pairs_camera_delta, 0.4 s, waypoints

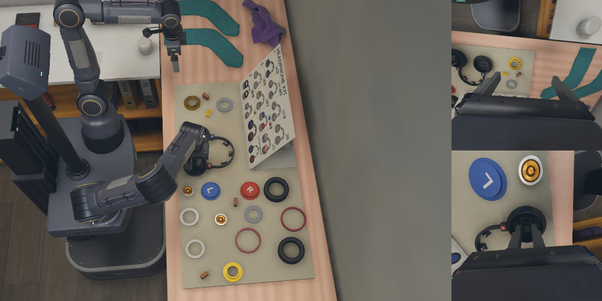R -116 43 1825, -1 45 89, -100 -7 2, 20. L -183 -346 1790, -1 45 89, -8 -89 44, 110. Base. Camera 1706, 1 -45 -90

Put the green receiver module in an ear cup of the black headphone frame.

R: position x=+0 y=+10 z=+20 rotation rx=-0.4 ry=-0.2 rz=+0.0 grip=-5 | L: position x=+0 y=+0 z=+0 rotation rx=+0.0 ry=+0.0 rz=+0.0 | base forward=+0 left=+0 turn_left=+0.0
